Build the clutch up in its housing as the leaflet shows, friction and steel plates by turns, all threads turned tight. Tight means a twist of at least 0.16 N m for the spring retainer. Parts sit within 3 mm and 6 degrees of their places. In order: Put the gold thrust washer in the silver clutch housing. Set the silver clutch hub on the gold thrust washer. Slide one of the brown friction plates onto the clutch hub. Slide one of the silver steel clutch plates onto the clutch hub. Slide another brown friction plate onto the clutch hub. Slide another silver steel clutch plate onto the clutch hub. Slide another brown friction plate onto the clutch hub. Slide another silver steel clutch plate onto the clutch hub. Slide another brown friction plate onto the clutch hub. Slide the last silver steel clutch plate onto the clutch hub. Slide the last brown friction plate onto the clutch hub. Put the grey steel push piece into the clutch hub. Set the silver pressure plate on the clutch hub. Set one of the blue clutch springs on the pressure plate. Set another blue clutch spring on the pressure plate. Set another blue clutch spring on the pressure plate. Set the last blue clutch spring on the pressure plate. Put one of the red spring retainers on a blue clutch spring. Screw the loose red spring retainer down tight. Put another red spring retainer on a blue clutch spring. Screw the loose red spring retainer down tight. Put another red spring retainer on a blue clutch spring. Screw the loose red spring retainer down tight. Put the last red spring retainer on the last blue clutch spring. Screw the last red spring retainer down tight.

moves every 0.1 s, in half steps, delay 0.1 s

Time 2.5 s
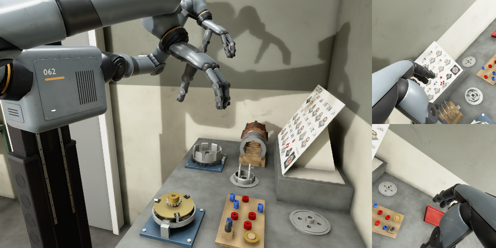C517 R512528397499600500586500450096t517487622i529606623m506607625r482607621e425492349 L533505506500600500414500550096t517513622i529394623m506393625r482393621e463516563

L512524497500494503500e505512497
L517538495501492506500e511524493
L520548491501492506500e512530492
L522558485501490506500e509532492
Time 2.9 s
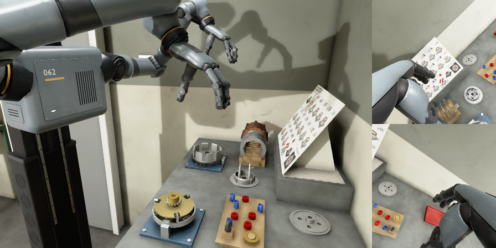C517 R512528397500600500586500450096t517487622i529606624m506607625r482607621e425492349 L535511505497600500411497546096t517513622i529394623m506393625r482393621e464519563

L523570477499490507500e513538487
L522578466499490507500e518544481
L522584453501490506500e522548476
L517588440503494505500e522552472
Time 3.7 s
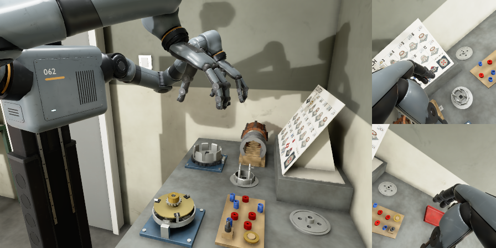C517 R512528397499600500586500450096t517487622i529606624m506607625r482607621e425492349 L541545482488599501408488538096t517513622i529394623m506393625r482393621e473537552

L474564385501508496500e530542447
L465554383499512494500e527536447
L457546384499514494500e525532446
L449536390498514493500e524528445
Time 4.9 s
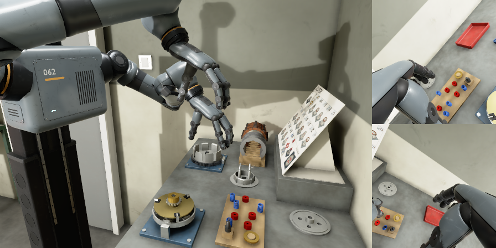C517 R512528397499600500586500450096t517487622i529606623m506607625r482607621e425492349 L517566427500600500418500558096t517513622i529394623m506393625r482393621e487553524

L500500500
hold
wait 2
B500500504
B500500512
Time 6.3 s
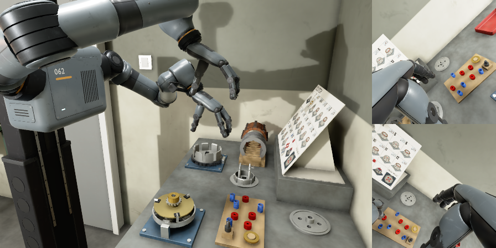C517 R522527423500600500595500468096t517487622i529606624m506607625r482607621e446492359 L521566453500600500409500541096t517513622i529394623m506393625r482393621e472553543

L498500503 B500500571
R499500502 L498500503500498500500 B500500575
L499498502 B500500578
R499500502 B500500581
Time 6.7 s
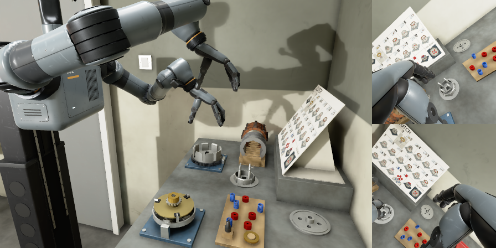C517 R527528452500600500599500488096t517487622i529606623m506607625r482607621e466492374 L520566481500600500402500521096t517513622i529394623m506393625r482393621e453553559

B500500583
L499500502 B500500584
R499498502 B500500584
B500500585
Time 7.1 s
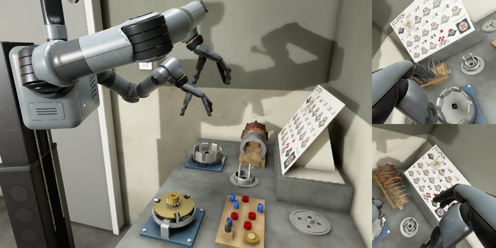C517 R524528487500600499599500512096t517487622i529606624m506607625r482607621e484492396 L511566513500600500400500496096t517513622i529394623m506393625r482393621e427553572

B500500584
B500500582
B500500579
B500500576
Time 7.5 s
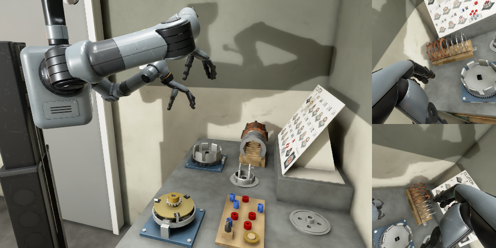C517 R511527524500600499592500539096t517487622i529606624m506607625r482607621e499492429 L491566546500600500405500469096t517513622i529394623m506393625r482393621e390553579

B500500572
R500500497 B500500567
L501500498 B500500562
B500500556
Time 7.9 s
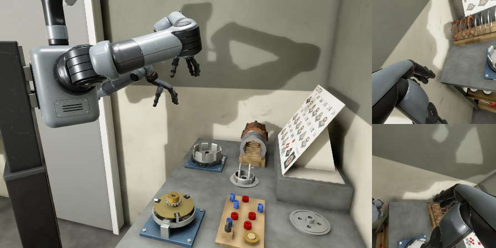C517 R497527546500600499583500556096t517487622i529606623m506607625r482607621e503492447 L473566564500600500413500451096t517513622i529394623m506393625r482393621e371553578

B500500549
L501498498 B500500543
R501500498 B500500536
B500500529
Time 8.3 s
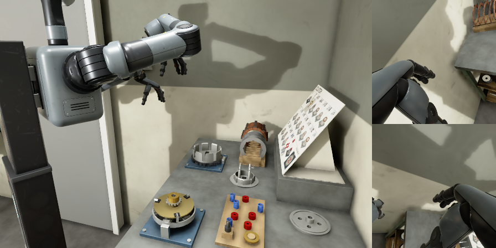C517 R483528562500600499573500568096t517487622i529606623m506607625r482607621e503492465 L456566576500600500421500438096t517513622i529394623m506393625r482393621e354553575

R502500497 L502500497 B500500521
B500500513
L502500497500502500500
B508500500
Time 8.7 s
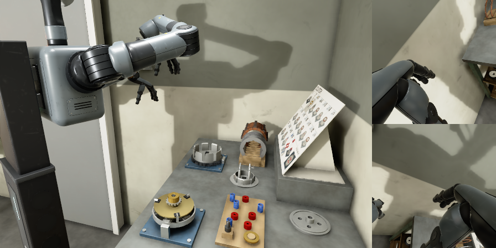C517 R475528569500600499568500573096t517487622i529606623m506607625r482607621e503492473 L448566580500600500426500433096t517513622i529394623m506393625r482393621e346553572

B522500499
R506502505 B536500500
B542500500
B540500499
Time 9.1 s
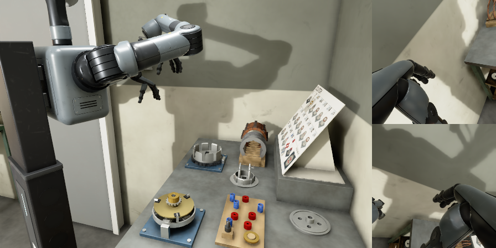C517 R480527573501600500568499573096t517487622i529606624m506607625r482607621e508492479 L453565585501600500425501434096t517513622i529394623m506393625r482393621e352553578

B529500499
hold
B502500493
B499500481
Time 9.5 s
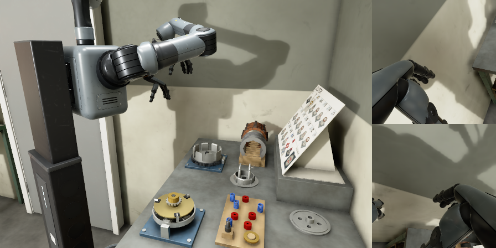C517 R492529586499600498569502573096t517487622i529606623m506607625r482607621e517492488 L465567597500600499425499434096t517513622i529394623m506393625r482393621e360553587

L490492487 B499500465
R505500497 B499500452
L517508508 B500500441
B501500433
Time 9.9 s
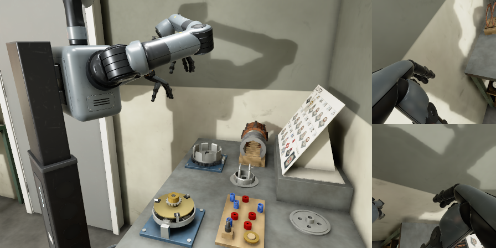C517 R497526573501600500575499567096t517487622i529606623m506607625r482607621e517492477 L471565588501600500419501441096t517513622i529394623m506393625r482393621e370553590

R503500500 L503500500 B501500428
L493494492 B500500425
R492494491 B499500425
B499500427
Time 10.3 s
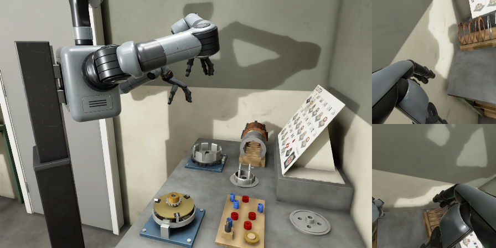C517 R518528552500600499587501549096t517487622i529606623m506607625r482607621e516492453 L496566572500600500409500459096t517513622i529394623m506393625r482393621e396553594

R503502502 B500500433
B501500441
B500500452
R496498502 B500500464
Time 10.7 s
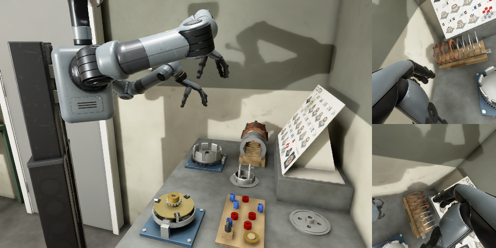C517 R532528526500600499595500531096t517487622i529606623m506607625r482607621e509492429 L513566550500600500402500478096t517513622i529394623m506393625r482393621e420553592

B500500477
L498500503500500500500
R499502507 L499502507
hold
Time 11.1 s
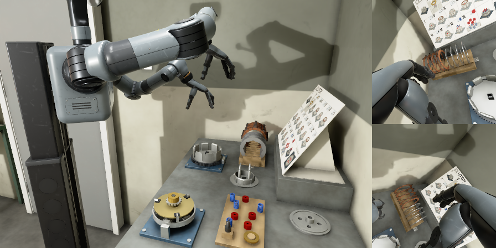C517 R535527515500600500597500523096t517487622i529606623m506607625r482607621e505492421 L518566540500600500401500486096t517513622i529394623m506393625r482393621e429553590

R499500502
hold
hold
hold
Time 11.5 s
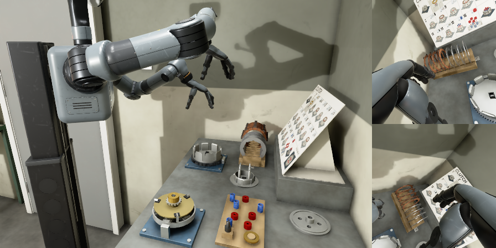C517 R534528517500600499597500524096t517487622i529606623m506607625r482607621e505492422 L518566542500600500401500486096t517513622i529394623m506393625r482393621e428553591

L500500500
hold
hold
hold
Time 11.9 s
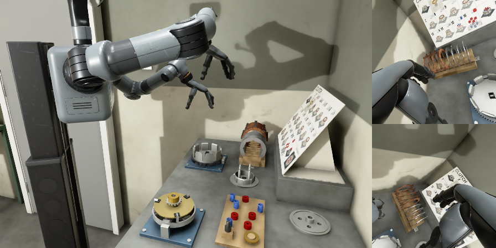C517 R535528517500600499597500524096t517487622i529606623m506607625r482607621e505492422 L518566542500600500401500486096t517513622i529394623m506393625r482393621e428553591

R498500499502502501500
R496504499508504506500
R493510499514508514500e501510483
R488514498524512522500e500512474
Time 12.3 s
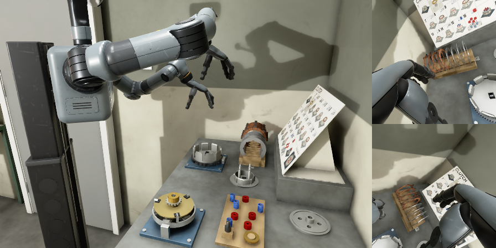C517 R534528517498600502598502522096t517487622i529606623m506607625r482607621e505492421 L518566542500600500401500486096t517513622i529394623m506393625r482393621e428553591

R485516496530518529500e499518463
R482514493537524537500e498526458
R481510492542530546500e496530451
R481504492549538554500e492534443
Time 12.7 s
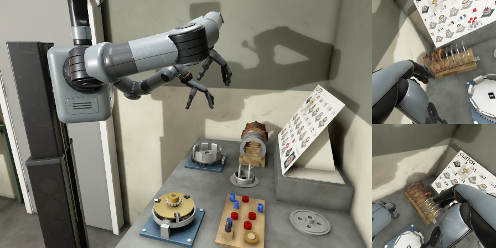C517 R530531517479595525598518511096t517487622i529606623m506607625r482607621e505496414 L518566542500600500401500486096t517513622i529394623m506393625r482393621e428553591

R483494489553548562500e485534432
R488486483555556572500e479534427
R499476476556562580500e473534425
R512466466557568589500e465534421
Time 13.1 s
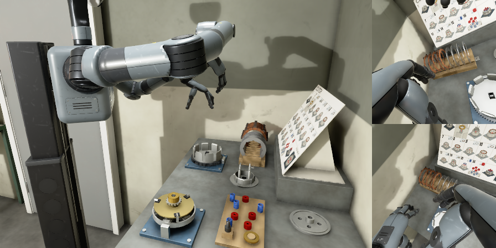C517 R526529516459561567580559495096t517487622i529606623m506607625r482607621e502503401 L518566542500600500401500486096t517513622i529394623m506393625r482393621e428553591

R528460456558576597500e457530420
R546458442556580603500e451526420
R563462425555584610500e444522422
R576472407555586618500e435510425
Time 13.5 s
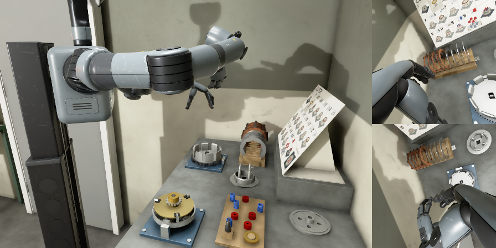C517 R534517506494496600508600504096t517487622i529606623m506607625r482607621e490510380 L518566542500600500401500486096t517513622i529394623m506393625r482393621e428553591

R586488392556588622500e431500430
R590508377555590623500e429494438
R587526365555590623500
R579544356558590620500
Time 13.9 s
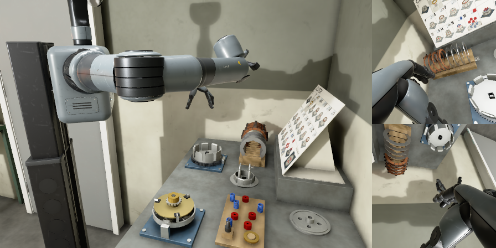C517 R552515485560485579451571551096t517487622i529606623m506607625r482607621e479509369 L518566542500600500401500486096t517513622i529394623m506393625r482393621e428553591

R566560350559590616500
R548574349558590610500
R532582351556592603500
R514586358552592595500
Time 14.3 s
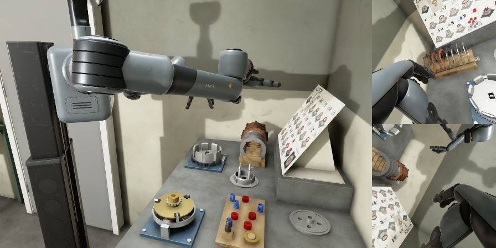C517 R568529451590534527473497596096t517487622i529606623m506607625r482607621e464503361 L518566542500600500401500486096t517513622i529394623m506393625r482393621e428553591

R495588365550592585500
R480586374546590577500
R467582384540588568500
R460574396534582557500
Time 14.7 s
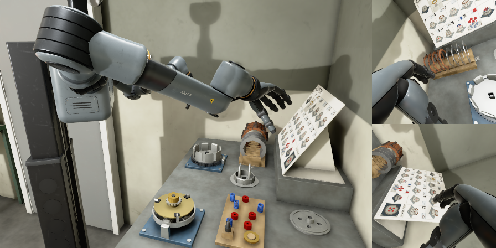C517 R566550421557582497551468580096t517487622i529606623m506607625r482607621e454493359 L518566542500600500401500486096t517513622i529394623m506393625r482393621e428553591

R455566408527576550500
R453558421522570543500
R453546434517560534500e489466514
R458538446512550527500e493468515
